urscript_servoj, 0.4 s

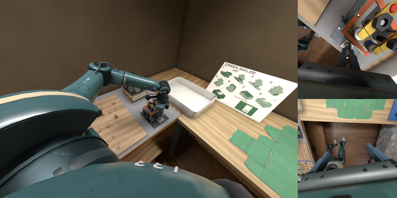R joints -13 131 40 98 -46 102 -147, 367 -310 493, 0 0 -100, 0 -100 0, 110. L joints 79 48 -101 94 -99 72 154, 470 248 73, 0 0 -100, 96 27 0, 11. Torso joints 477. Base. Head 38 42. Camera 95 51 581, 58 46 -67, 62 -79 0
servoj([-0.2323, 2.2889, 0.7010, 1.7113, -0.8098, 1.7760, -2.5732]) # right
rq_move(0) # right
servoj([1.3867, 0.8414, -1.7642, 1.6443, -1.7200, 1.2536, 2.6864]) # left
rq_move(229) # left
set_torso([0.477])
set_base([0.000, 0.000, 0.0000])
set_head([0.6639, 0.7341])

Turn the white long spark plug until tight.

servoj([-0.2335, 2.2878, 0.7001, 1.7122, -0.8110, 1.7744, -2.5736]) # right
servoj([1.4081, 0.8333, -1.7957, 1.6399, -1.7068, 1.2385, 2.4796]) # left
rq_move(241) # left
set_head([0.6615, 0.7334])
